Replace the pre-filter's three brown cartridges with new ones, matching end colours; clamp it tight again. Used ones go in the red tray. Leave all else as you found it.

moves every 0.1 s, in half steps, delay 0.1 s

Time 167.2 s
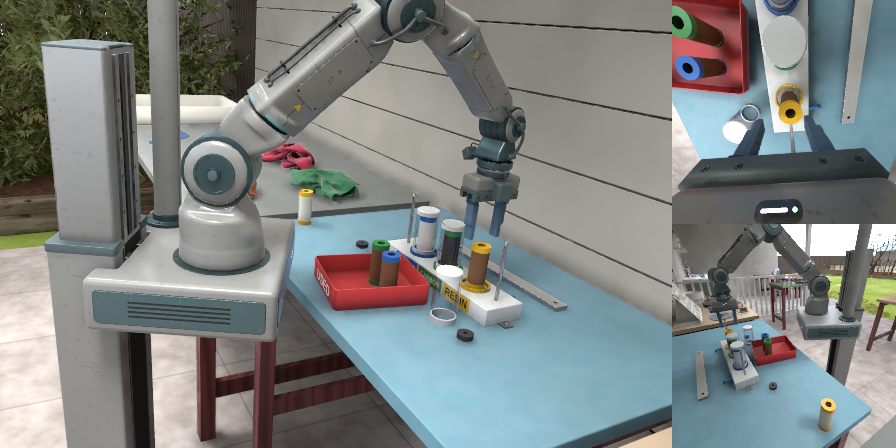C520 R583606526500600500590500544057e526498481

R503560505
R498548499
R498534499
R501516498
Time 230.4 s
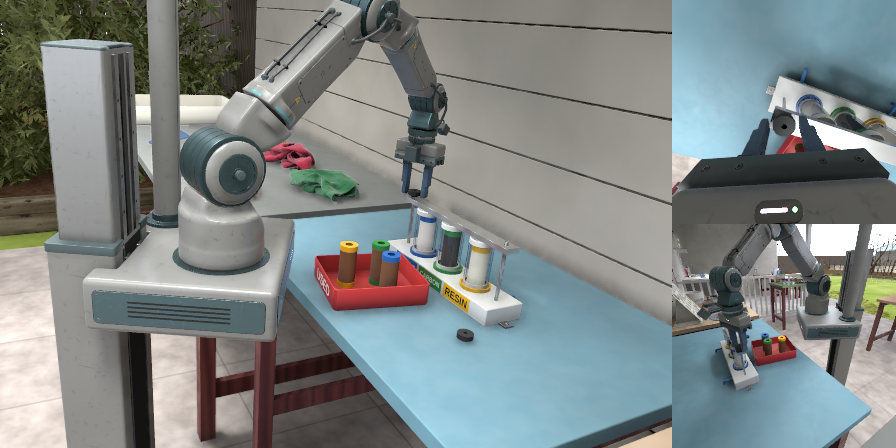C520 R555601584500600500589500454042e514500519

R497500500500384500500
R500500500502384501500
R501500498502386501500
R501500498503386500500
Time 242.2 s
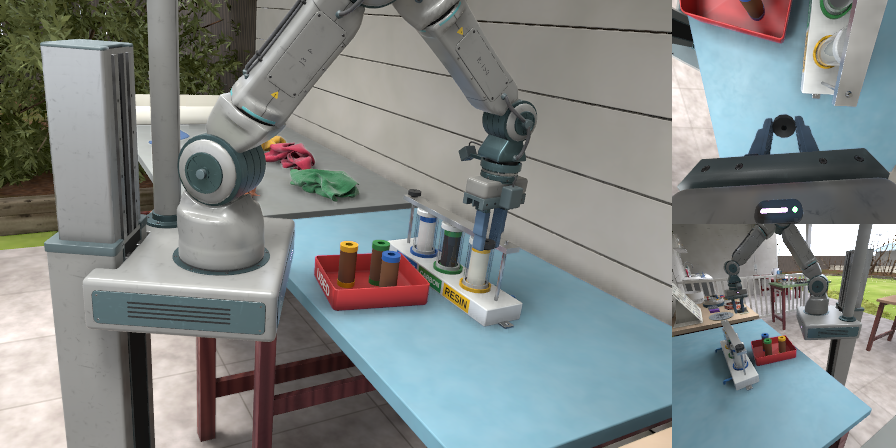C520 R576595492500600500581500559031e510485465

R525448530500462500500
R531456538500462500500
R535464543502462501500
R538476548500462500500
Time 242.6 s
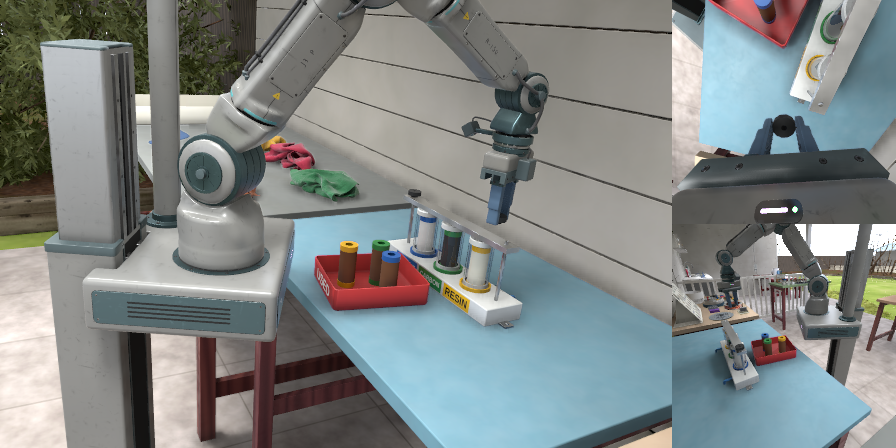C520 R581585499500600500563500578031e510485466

R541488551501462498500
R540504550501464498500
R536516544500466500500
R523524529500474500500
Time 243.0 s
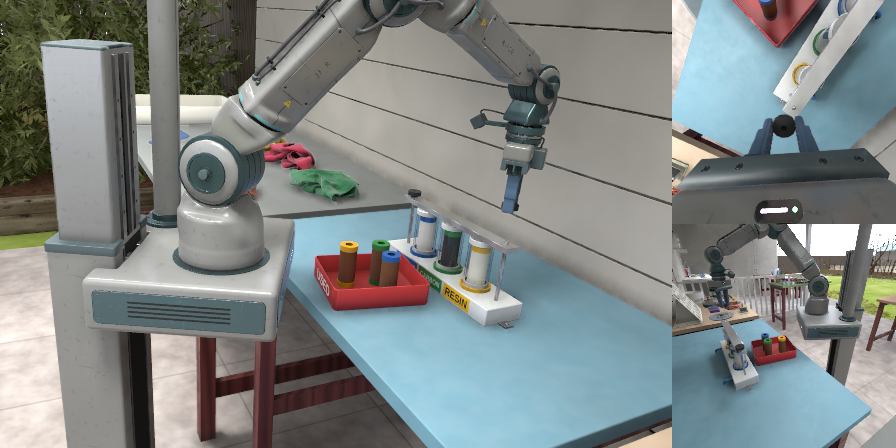C520 R589583509500600500540500592031e517491468

R510526513501482498500
R502516501501490498500
hold
R500500500500500500500
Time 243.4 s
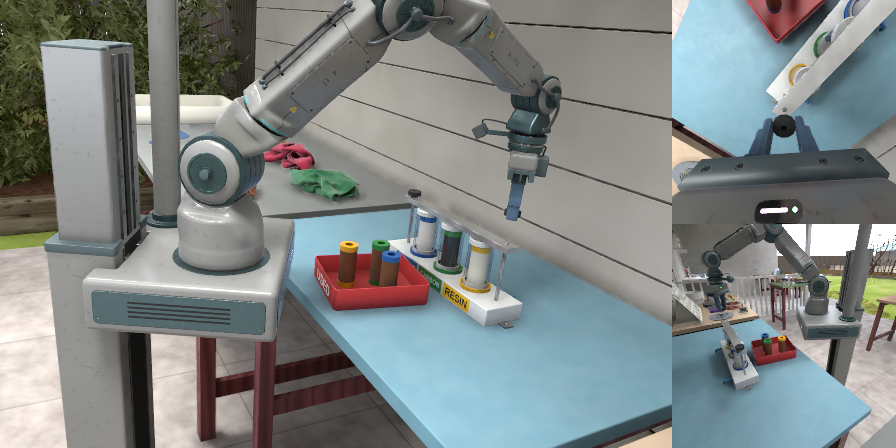C520 R591587511500600500529500596031e522495469

hold
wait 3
R500510500
R500520500
R499536502
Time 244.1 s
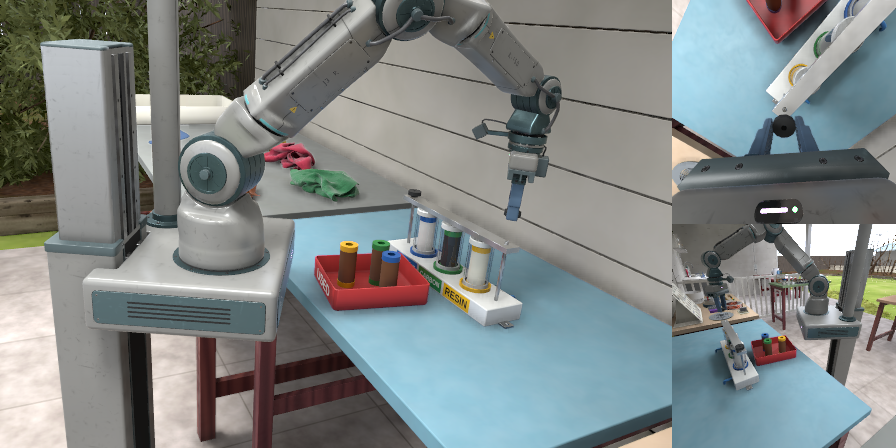C520 R591588511500600500529500596031e522495469

R499544502
R500546500
R500538500
R500528500
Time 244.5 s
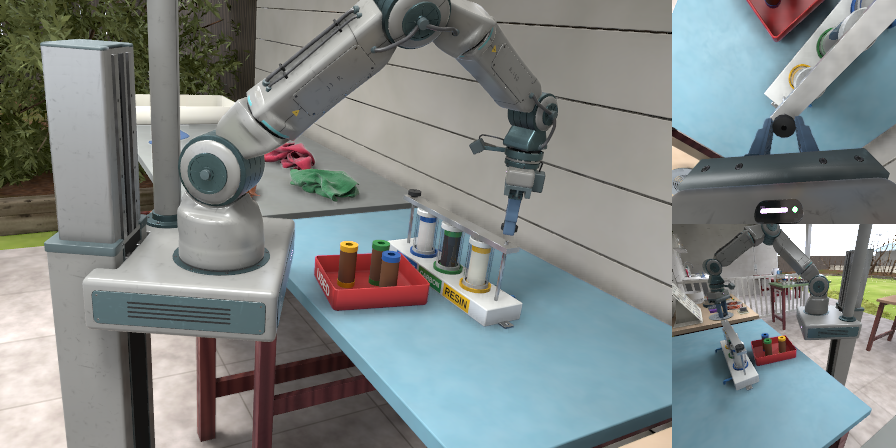C520 R591596511500600500529500596031e525498469

R500518500
R500512500
R500508500
R500506500
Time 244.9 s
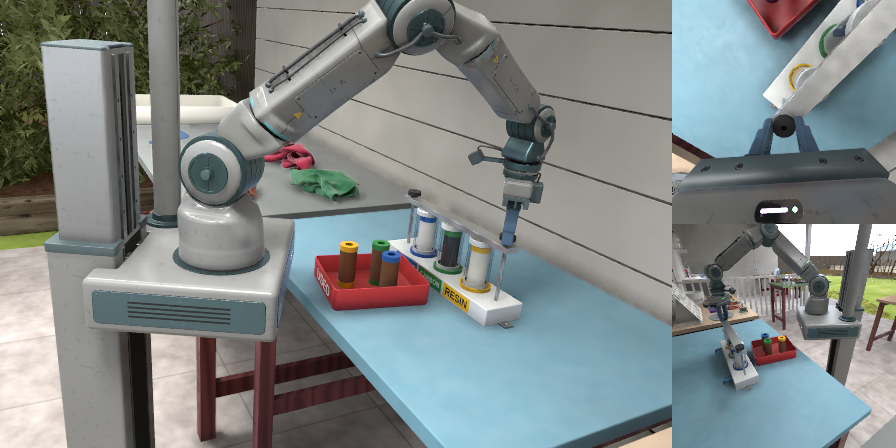C520 R591600511500600500529500596031e527499469

R500504500
hold
hold
R500504500500546500500
R500504500500592500500
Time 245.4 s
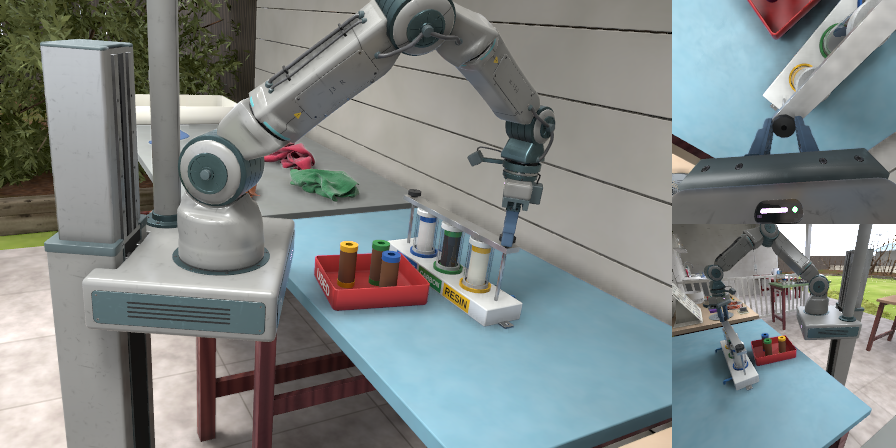C520 R591601511500600500531500595031e527500469

R500504500499616502500
R500504500499618502500
R500504500499620502500
R500504500499620502500
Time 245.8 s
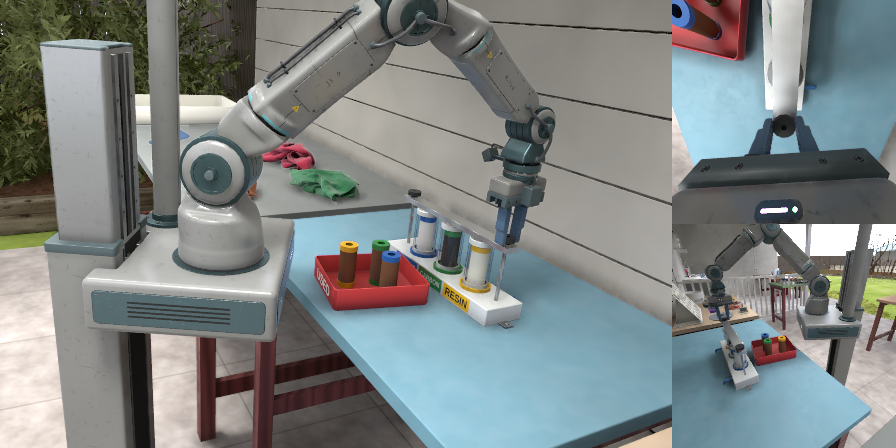C520 R591601511500600501593500536031e524496477

R500504500499620502500
R500504500499618502500
R500504500498618503500
R500504500498620503500
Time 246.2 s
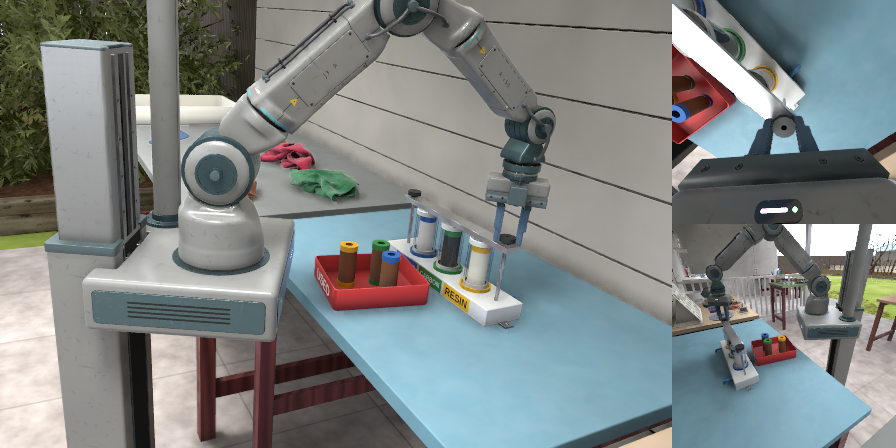C520 R591601511501600501590500457031e522494484

R500504500499620502500
R500504500499620502500
R498504499499620502500
R498504499499620502500
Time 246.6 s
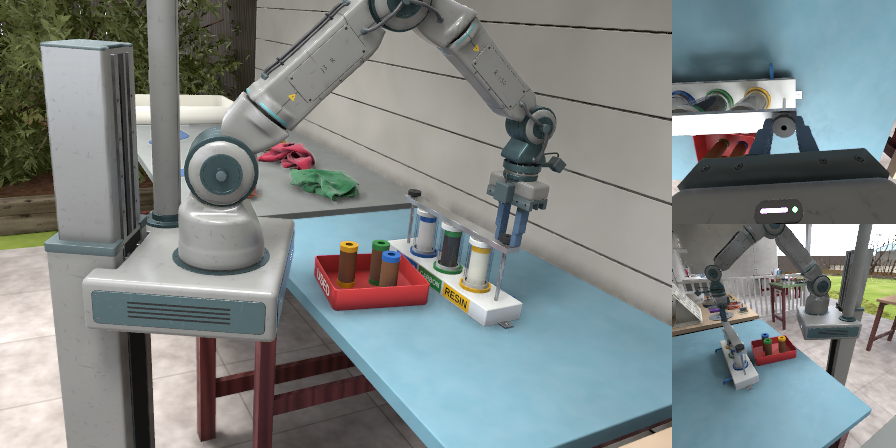C520 R591601511500600500539500408031e521494490

R498504499499620502500
R500504500499618502500
R500504500499618502500
R500504500499620502500
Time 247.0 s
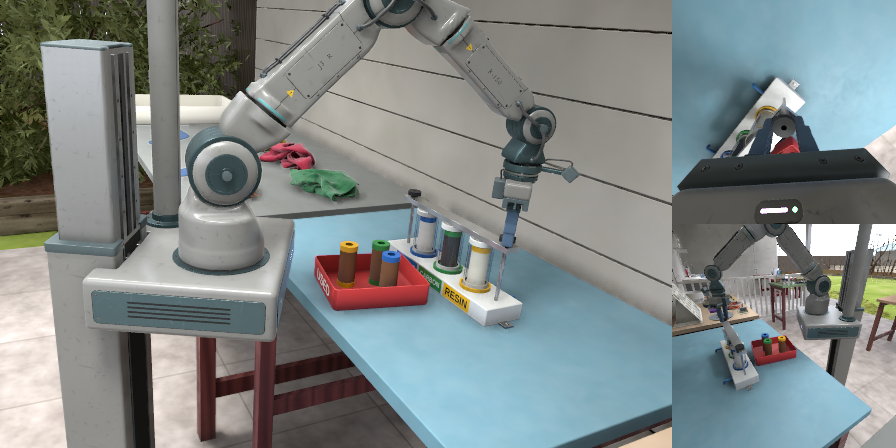C520 R591601511500600501460501409031e519494496

R500504500499620502500
R500504500499620502500
R500504500499620502500
R500504500499620502500
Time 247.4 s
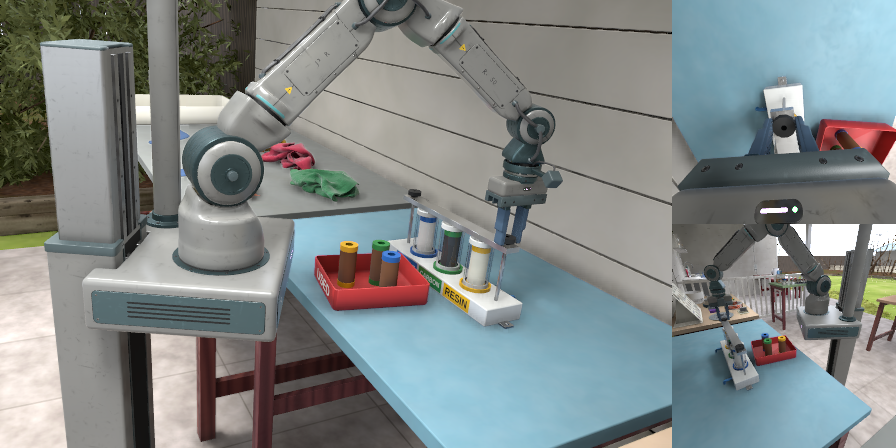C520 R591601511501600501405501468031e517494503

R500504500499618502500
R500504500498618503500
R500504500498620503500
R500502500499620502500
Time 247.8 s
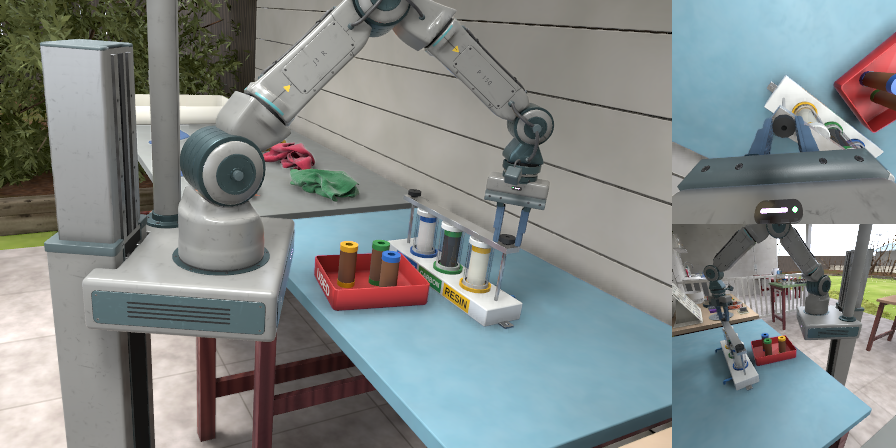C520 R591601511500600500412500547031e516496511

R500502500500620500500
R500502500499612502500
R500500500499574502500
R500500500500530500511
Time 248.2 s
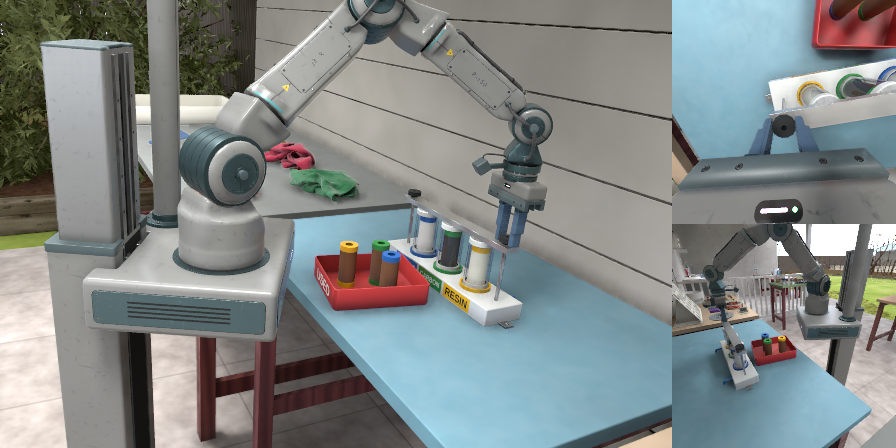C520 R591601511500600500470500595031e514499518

R501500498500506500500
hold
hold
hold
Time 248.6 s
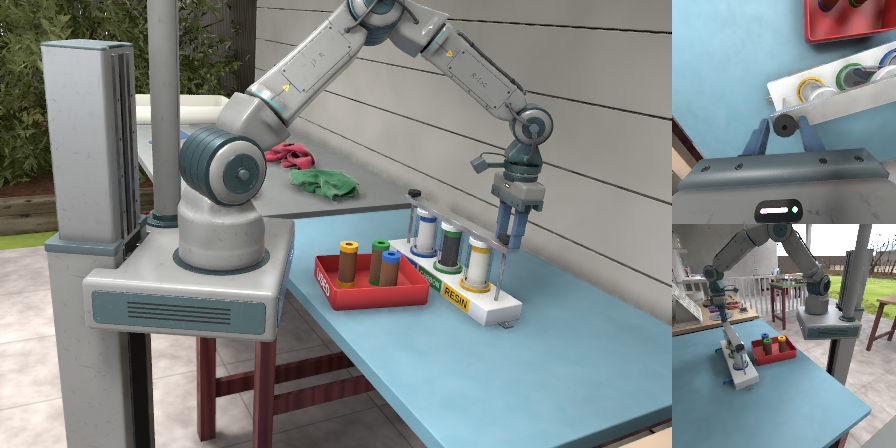C520 R591601511500600500476500597042e514500519

hold
R500500500500454500500
R499500502500406500500
R500500500501382498500
R500500500503380500500
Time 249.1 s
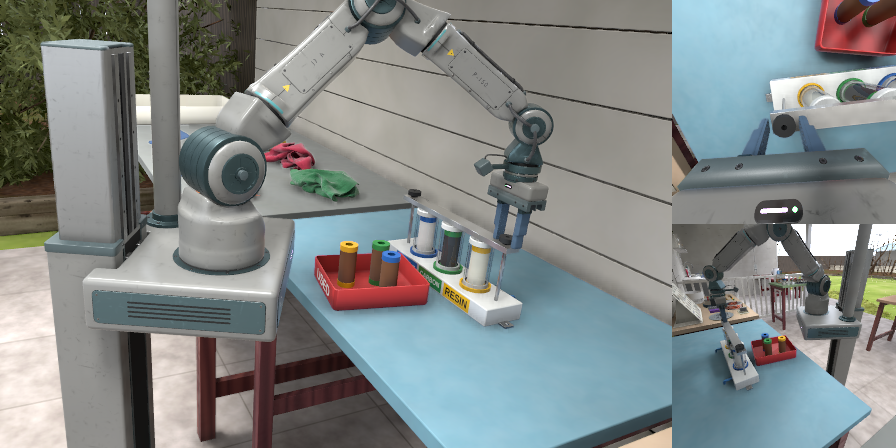C520 R591601511500600500448500586042e515498517

R500500500502380501500
R500500500500380500500
R500500500501380498500
R500500500503380500500
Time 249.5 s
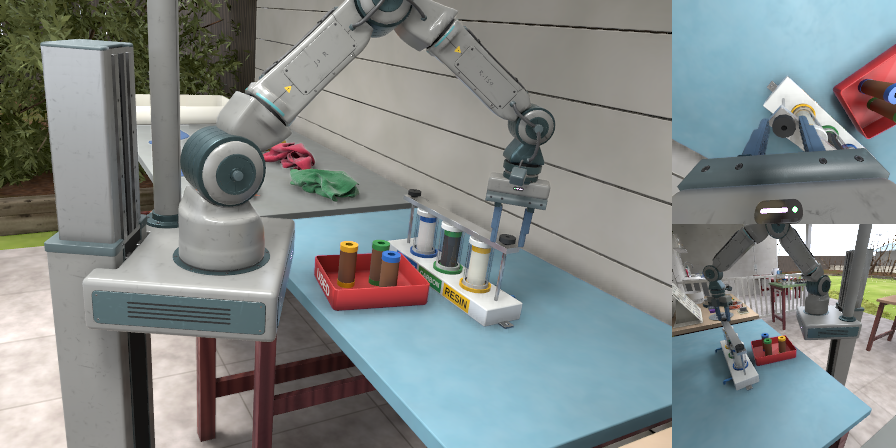C520 R591601511500600500402500519042e516496509

R498500499502380501500
R500500500500380500500
R500498500501380498500
R500498500503380500500
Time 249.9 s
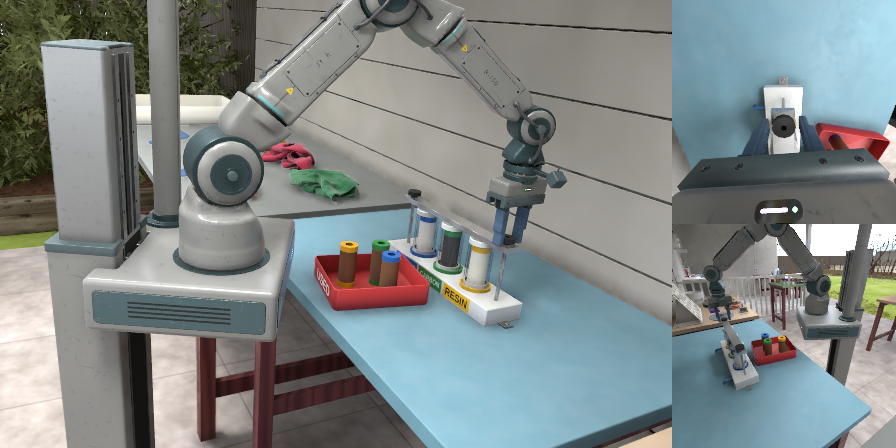C520 R591601511500600500420500440042e518494502

R500500497502380501500
R500500500500380500500
R500500500501380498500
R499500502503380500500
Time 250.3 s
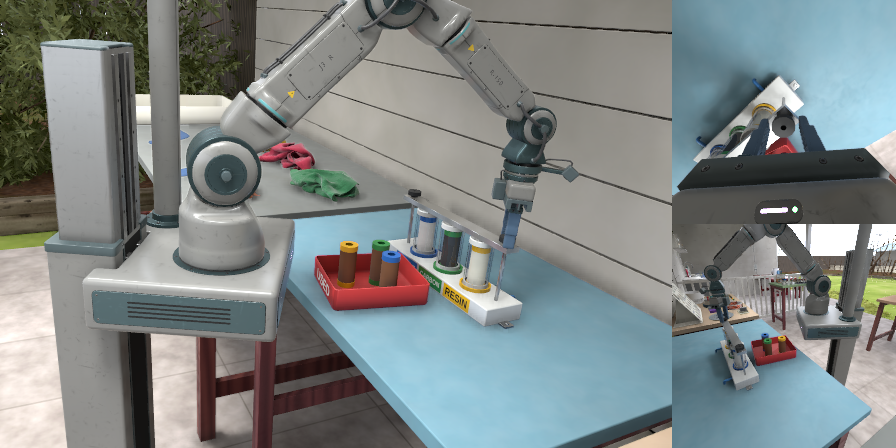C520 R591601511500600500491500400042e520494494

R498500499502380501500
R500500500500380500500
R500500500501380498500
R500500500501380498500
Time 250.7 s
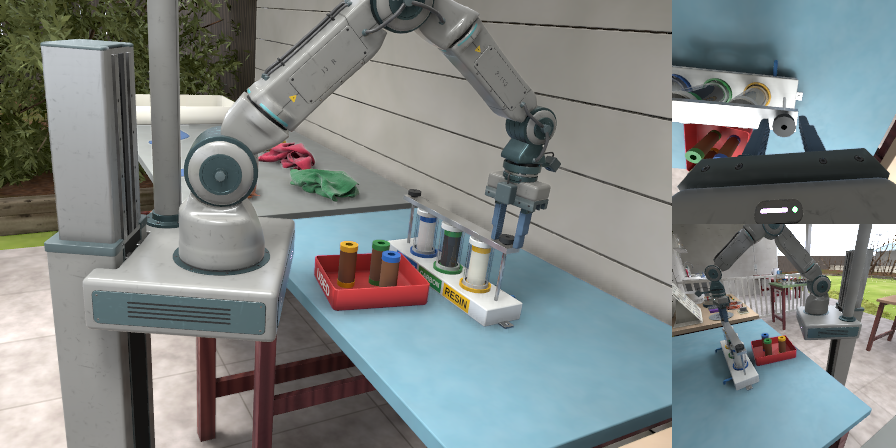C520 R591601511500600500576500434042e522494486

R500500500502380501500
R500500500502380501500
R500500500501380498500
R498500499501380498500
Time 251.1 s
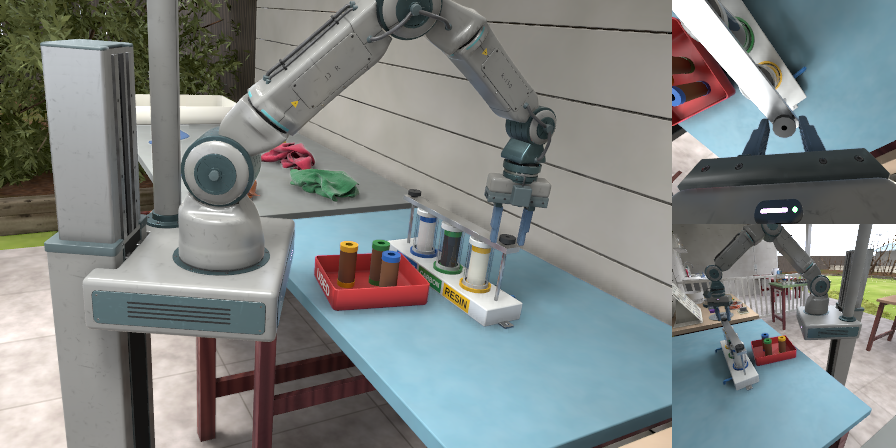C520 R591601511499600500599501512042e524496478

R500500500501380498500
R500500500502380501500
R500500500502380501500
R500500500501380498500
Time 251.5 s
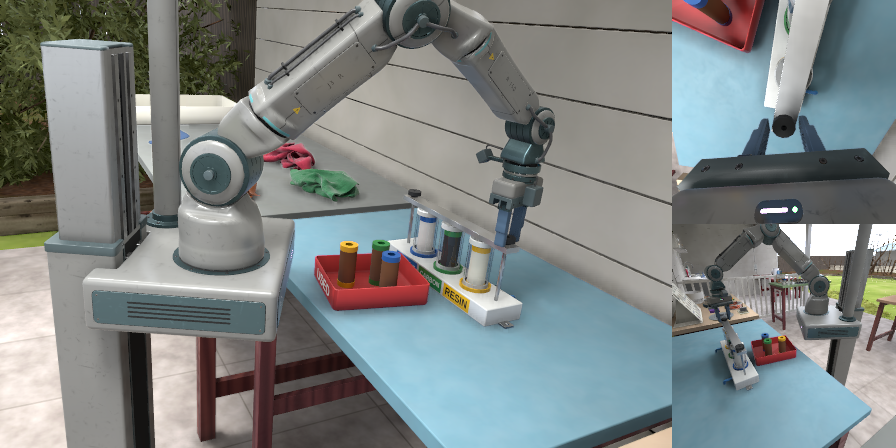C520 R591601511500600500566500576042e526498473

R500500500501380498500
R500500500500388500500
R500500500500426500500
hold
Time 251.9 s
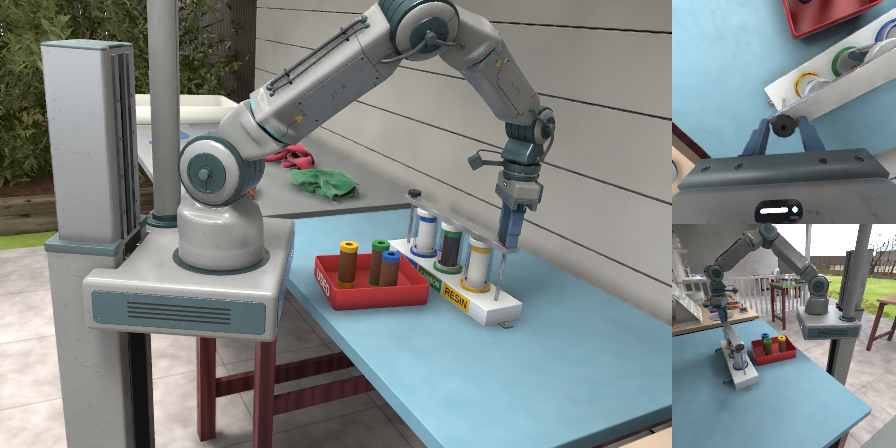C520 R591601511500600500482500598042e528502465

hold
R500500500502500501487
hold
hold
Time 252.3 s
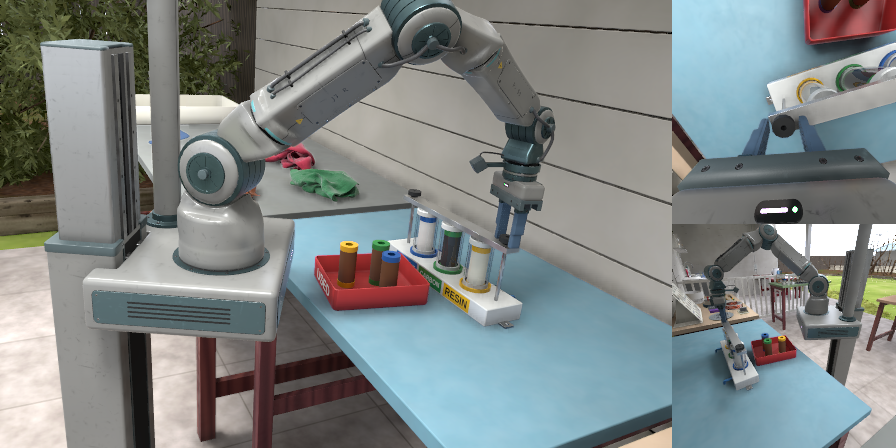C520 R591601511500600500476500597031e528502464

R500500500500500500496
R500500500500508500500
R500500500500548500500
R500500500498590499500
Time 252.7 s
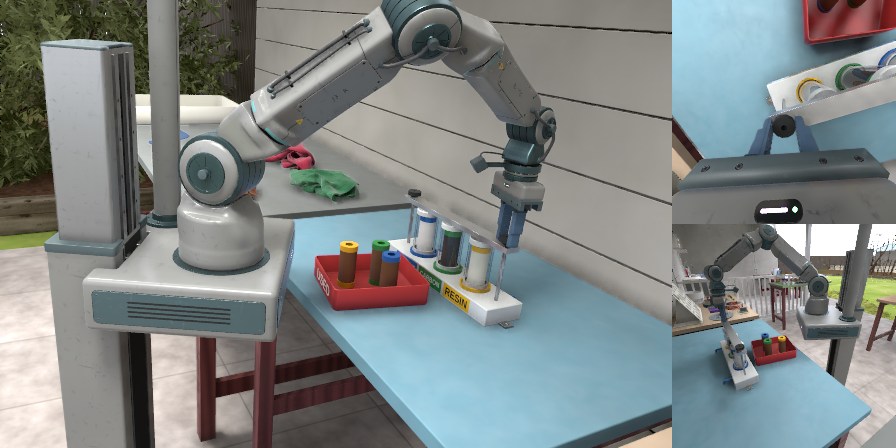C520 R591601511500600500480500598031e528502464

R500500500497614500500
R500500500499620502500
R500500500497620500500
R500500500497620500500
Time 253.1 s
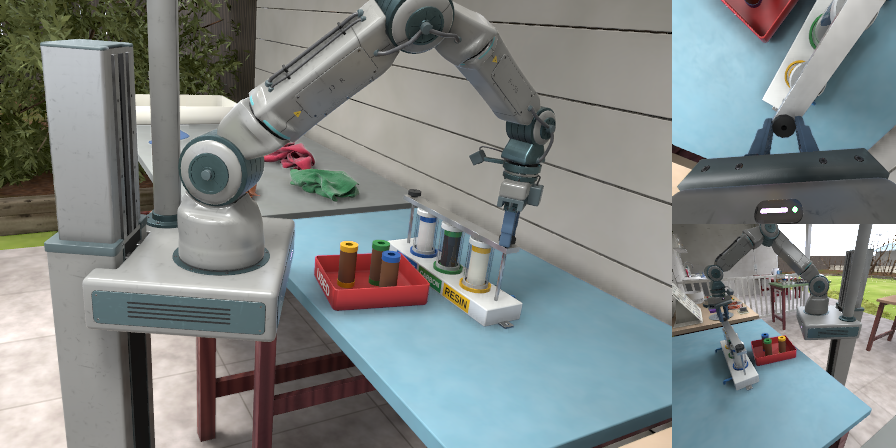C520 R591601511500600501555499583031e526499471

R500502500497620500500
R500502500499620502500
R498502499499620502500
R498502499499620502500
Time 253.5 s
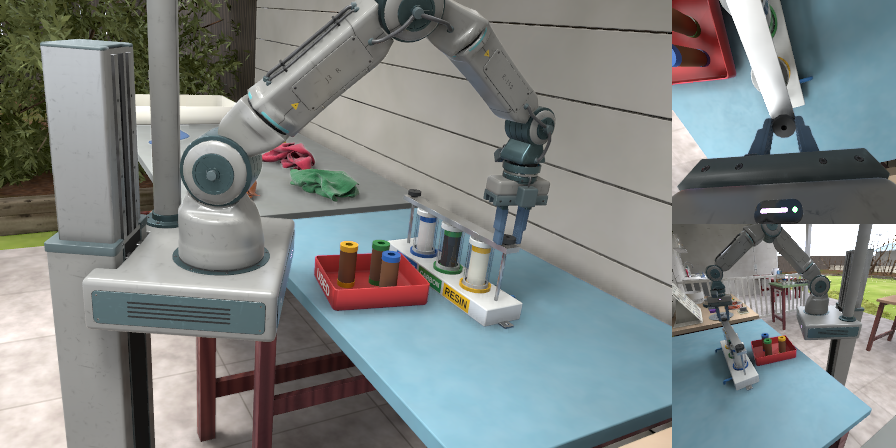C520 R591601511500600501599499515031e524496478

R498502499499620502500
R498502499498620503500
R498502499498620503500
R498502499499622502500
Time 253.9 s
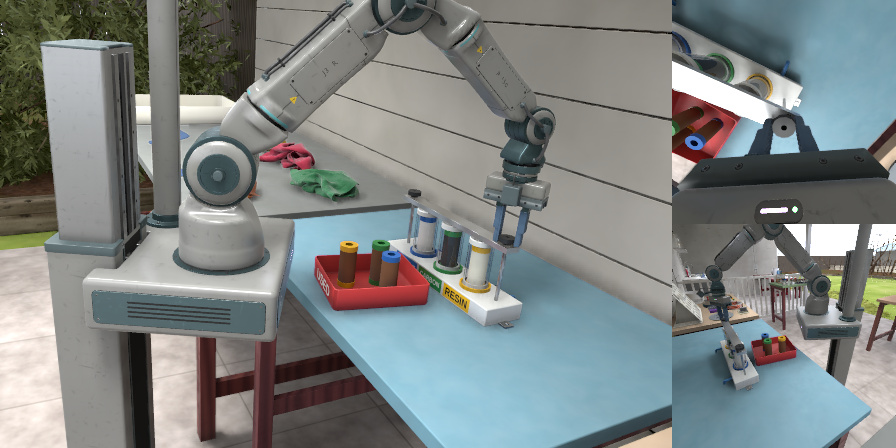C520 R591601511500600500578500437031e522494485

R498502499499622502500
R498502499499620502500
R498502499499620502500
R498502499499620502500
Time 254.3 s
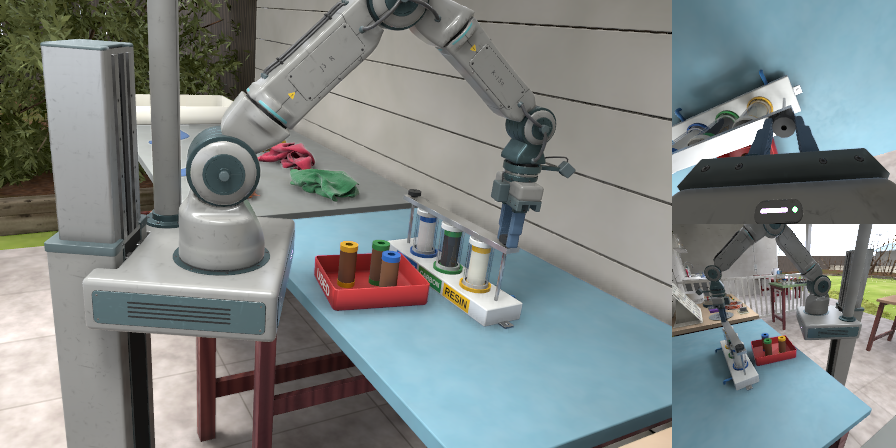C520 R591601511500600500505500400031e520494493

R498502499499620502500
R498502499499620502500
R498502499499620502500
R498502499499620502500
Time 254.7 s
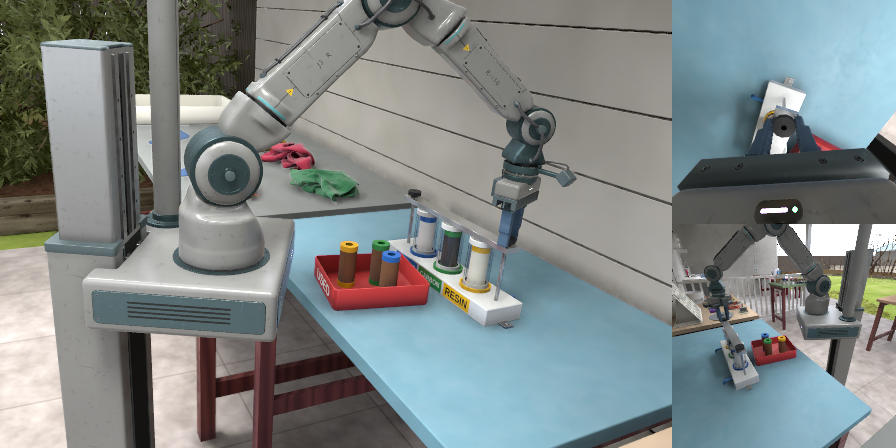C520 R591601511500600501429501430031e518494500

R500502500499620502500
R500502500498620503500
R500502500498620503500
R500502500499620502500
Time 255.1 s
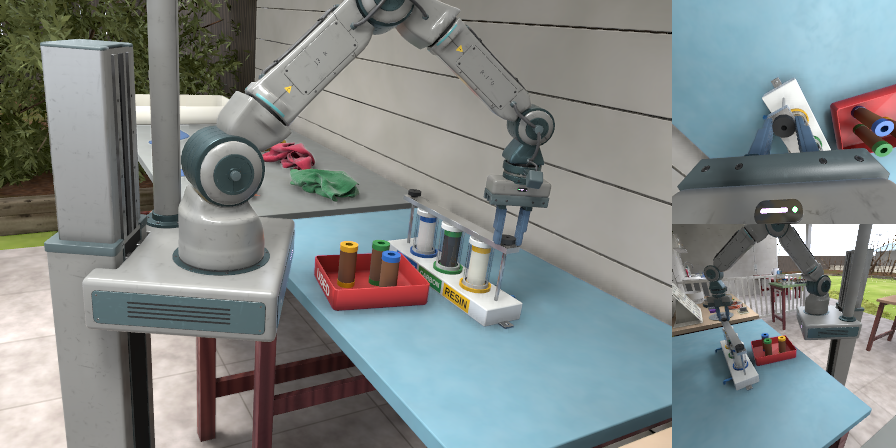C520 R591601511500600501400500506031e517495507

R500502500499620502500
R500502500499620502500
R500502500499620502500
R500502500499612502500
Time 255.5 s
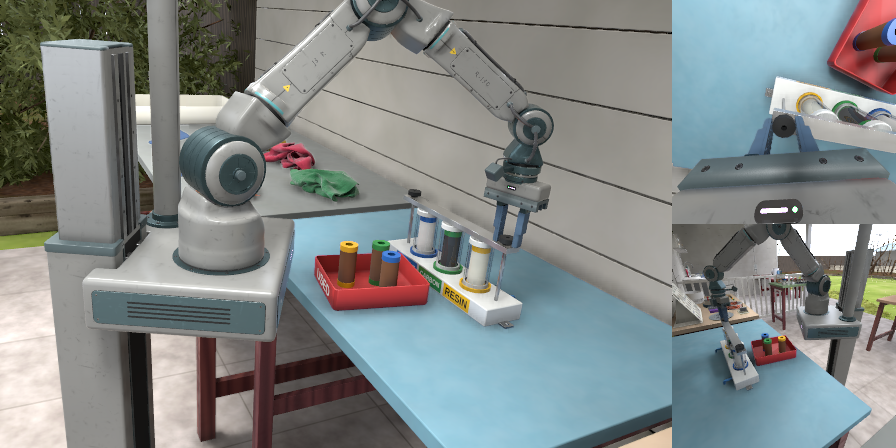C520 R591601511500600501446499584031e515498516

R500502500499574502500
R501502498499530502511
hold
hold
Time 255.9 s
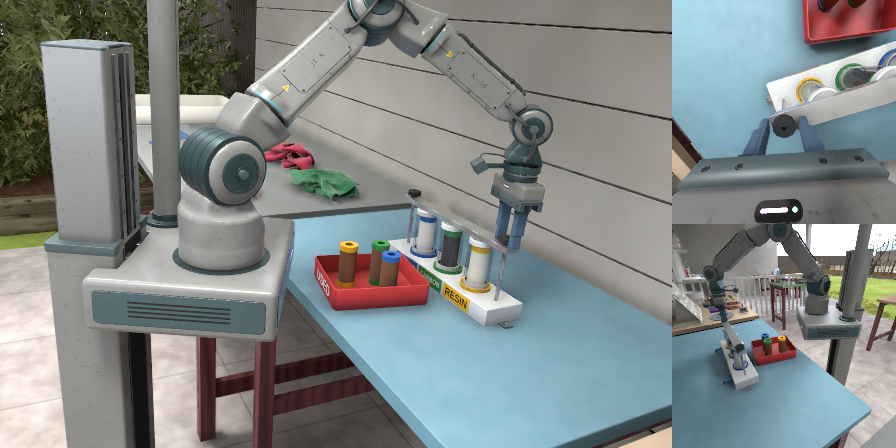C520 R591601511500600500476500597042e515500519

hold
hold
hold
R500500500501454498500
R500500500501408498500
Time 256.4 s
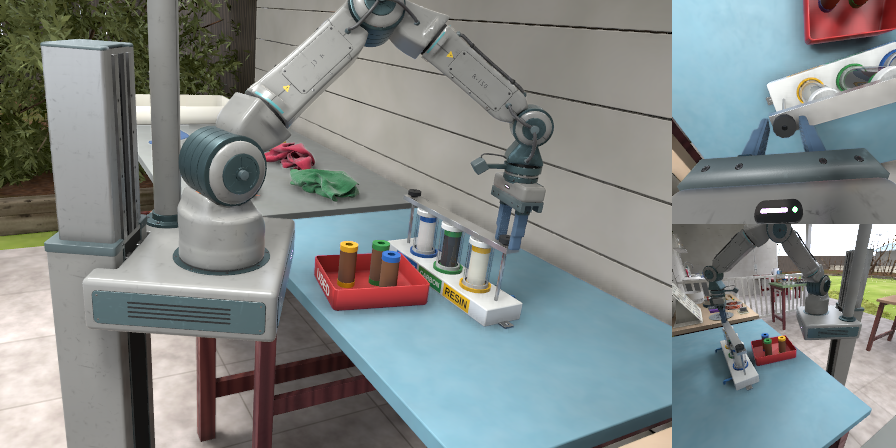C520 R591602511500600500467500594042e515500518

R498498499501382498500
R500498500500380500500
R499498502500380500500
R500500500501380498500
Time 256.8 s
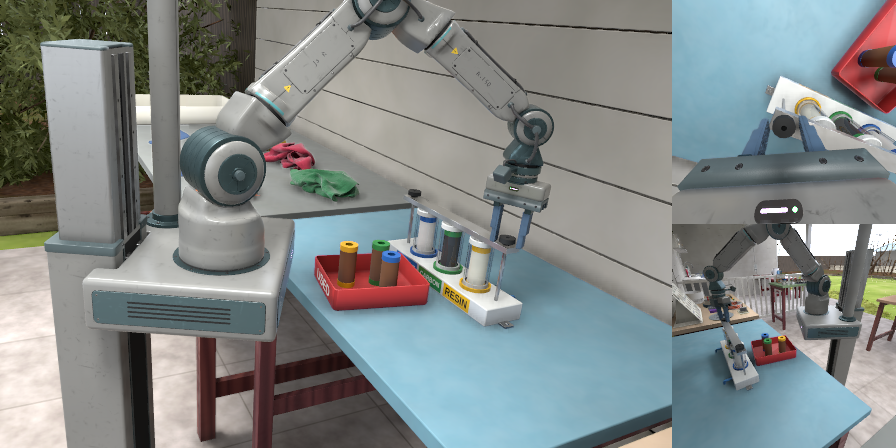C520 R591601511500600500413500549042e516497513

R500500500503380500500
R500498500502380501500
R500498500500380500500
R500500500501380498500
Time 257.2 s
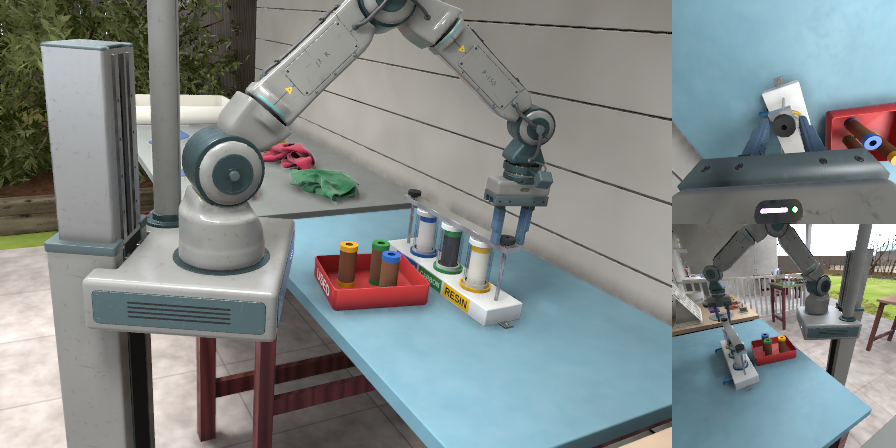C520 R591601511500600500405500468042e517495505

R498500499503380500500
R501500498502380501500
R500500500500380500500
R500500500501380498500
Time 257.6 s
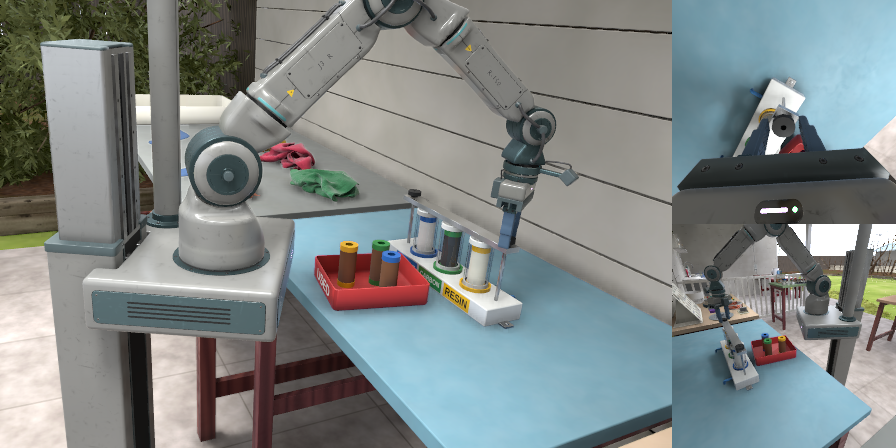C520 R591601511500600500461500408042e519494498

R498498499501380498500
R498498499502380501500
R500500500500380500500
R502502501500380500500
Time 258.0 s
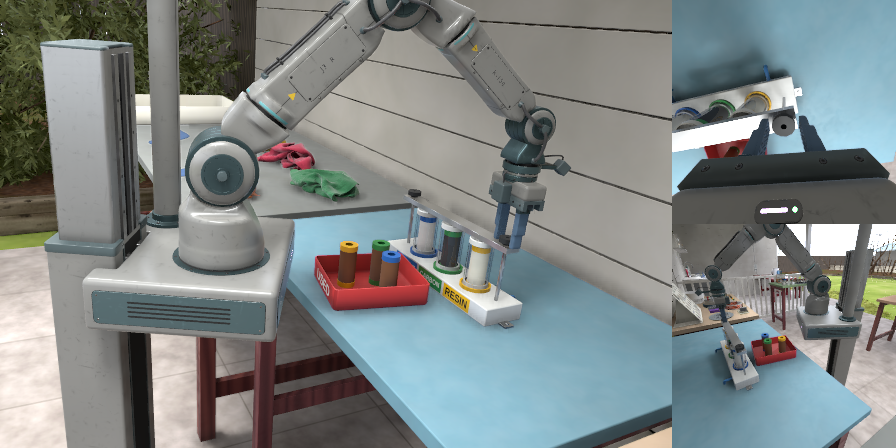C520 R591601511500600500542500409042e520494491

R500500500501380498500
R500498500503380500500
R498500499502380501500
R500500500500380500500
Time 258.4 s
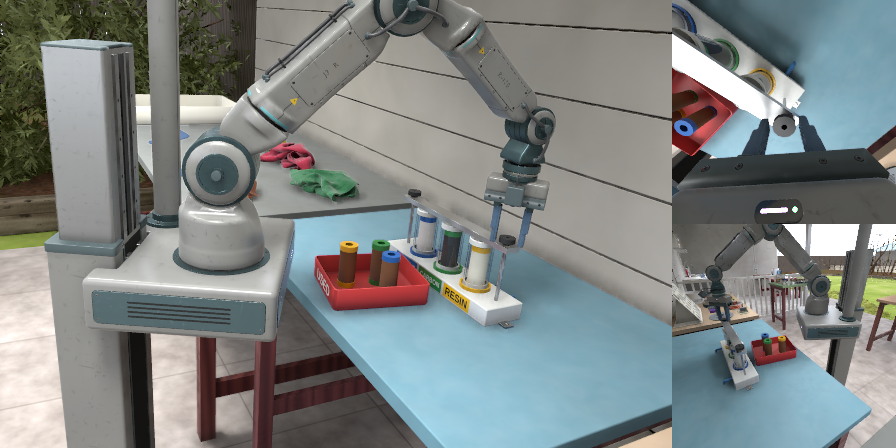C520 R591601511500600500598500481042e523495482

R500500500500380500500
R500500500503380500500
R500500500503380500500
R500500500501380498500
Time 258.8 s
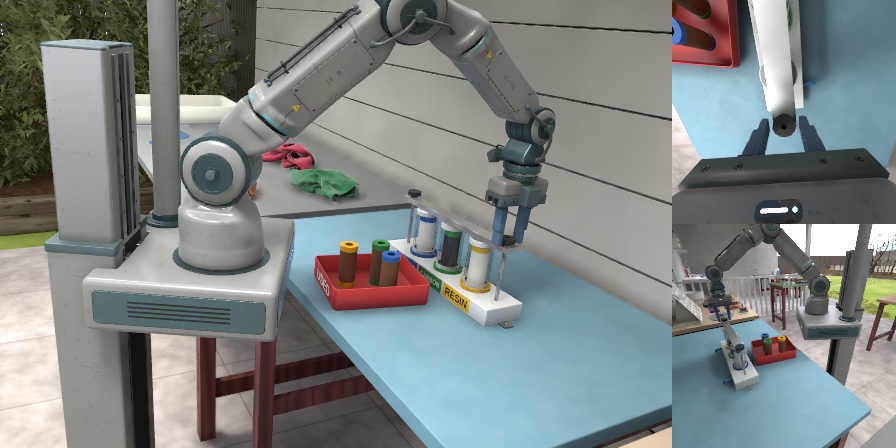C520 R591601511500600501586500551042e525497476

R499500502500380500500
R500500500500380500500
R500500500502380501500
R500498500503388500500
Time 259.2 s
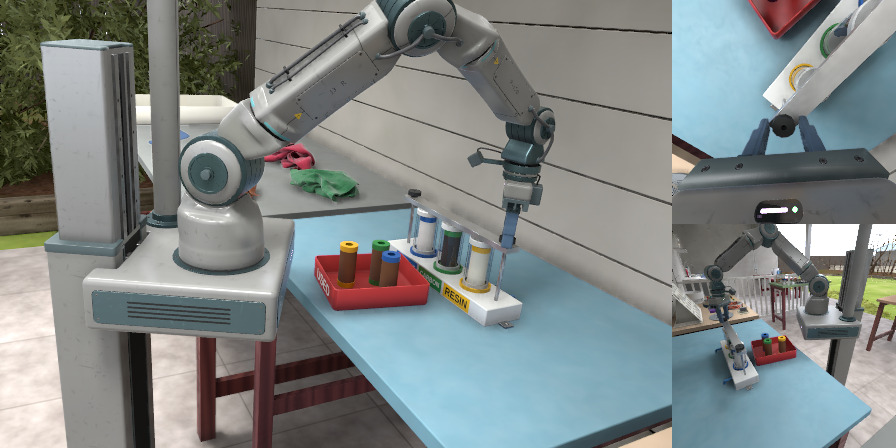C520 R591601511500600500519500598042e527500469

R500500500501426498500
R500500500
R500500500500494500500
R500500500500500500487
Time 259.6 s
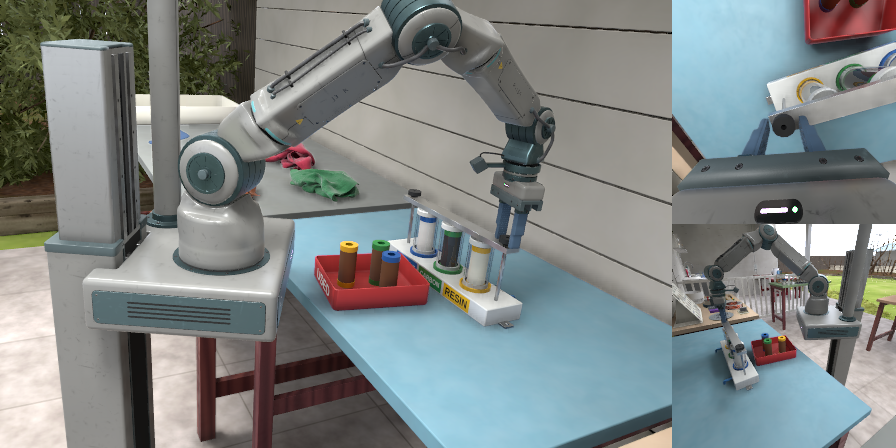C520 R591601511500600500476500597042e528502464

hold
hold
R500500500500500500496
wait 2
R500500500500508500500
R500500500500548500500
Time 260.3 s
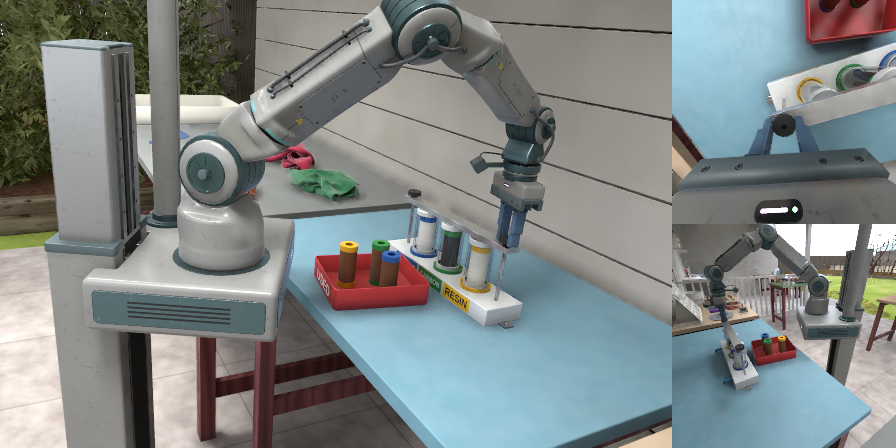C520 R591601511500600500476500597031e528502464

R500500500499590502500
R500500500499614502500
R500500500499620502500
R500500500497620500500
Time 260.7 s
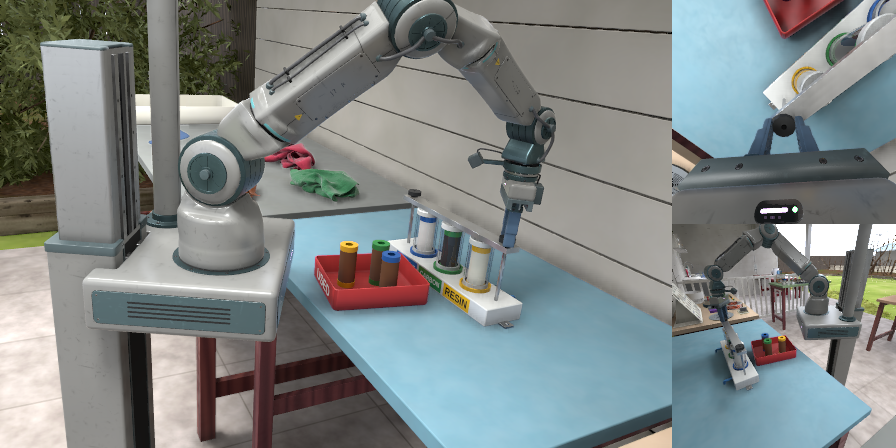C520 R591601511500600500526500596031e527500469

R500500500497620500500
R500502500497620500500
R500502500499620502500
R500502500499620502500
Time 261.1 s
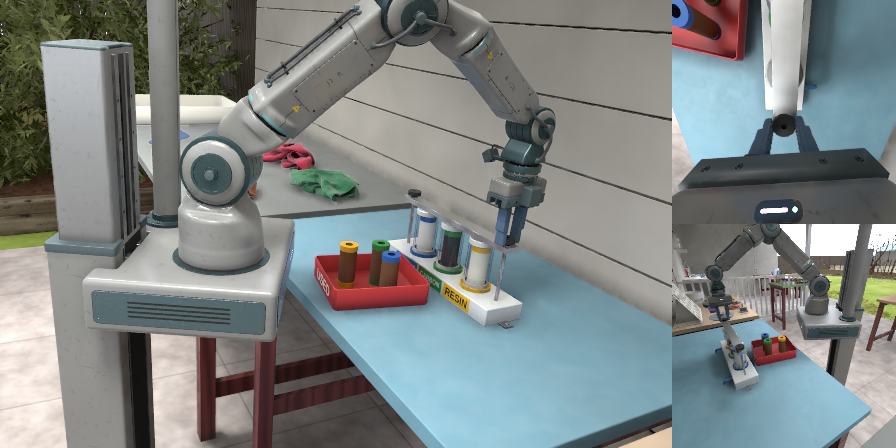C520 R591601511500600501594500535031e524496478

R500502500499620502500
R500502500499620502500
R500502500499620502500
R500502500499620502500
